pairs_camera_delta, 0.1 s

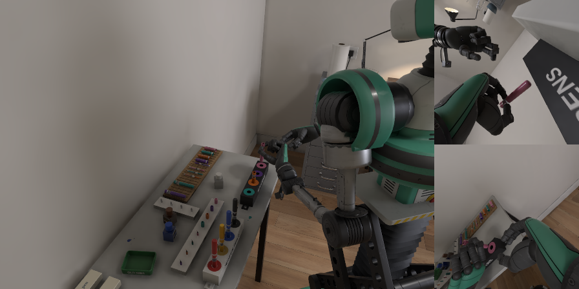R 282 2 1369, -71 59 -38, -51 -7 86, 26, tips 15 27 124, 24 67 125, 6 68 125, -10 40 67, -21 39 60. L 169 0 1309, -78 -55 31, -59 46 -67, 1, tips 17 -34 106, 19 -57 108, 6 -45 63, -10 -43 56, -22 -42 51. Base. Camera 840, 0 -84 -54

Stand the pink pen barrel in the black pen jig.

R: position x=+0 y=+0 z=+0 grip=+1 thumb thumb_x=+0 thumb_y=+0 thumb_z=+0 index index_x=+0 index_y=+0 index_z=+0 ring ring_x=+0 ring_y=+0 ring_z=+0 little little_x=+0 little_y=-1 little_z=-1 | L: position x=+0 y=+11 z=+7 rotation rx=+1.0 ry=+0.6 rz=-0.9 grip=-1 thumb thumb_x=+2 thumb_y=-9 thumb_z=-5 index index_x=+2 index_y=+11 index_z=-6 middle middle_x=+0 middle_y=+0 middle_z=+0 ring ring_x=+0 ring_y=+0 ring_z=+0 little little_x=+1 little_y=+1 little_z=+1 | base forward=+0 left=+0 turn_left=+0.0
